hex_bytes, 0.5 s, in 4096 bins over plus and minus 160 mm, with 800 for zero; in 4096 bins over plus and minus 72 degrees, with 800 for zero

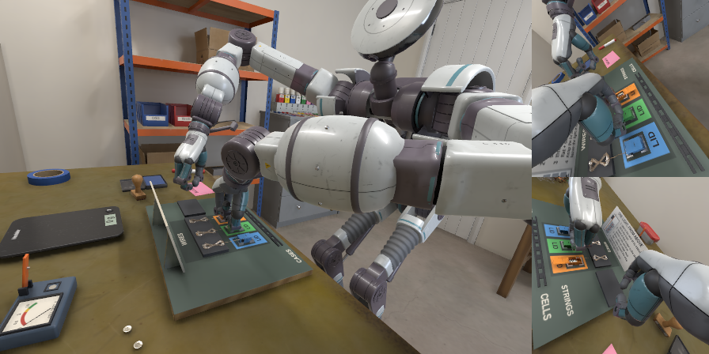R -199 291 727, 0 100 0, -31 0 -95, 3, tips 24 41 134, 27 76 135, 9 54 93. L -65 330 586, 0 100 1, 53 0 -85, 0, tips 24 -50 132, 29 -63 134, 9 -54 81. Base. Camera 357, 3 31 95, 100 -9 0

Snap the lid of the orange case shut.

800800800800800800FA580080080080080080080080080099A6436767FA81B7FEE9F7E594C8637CE6AB8558007F689E800800800
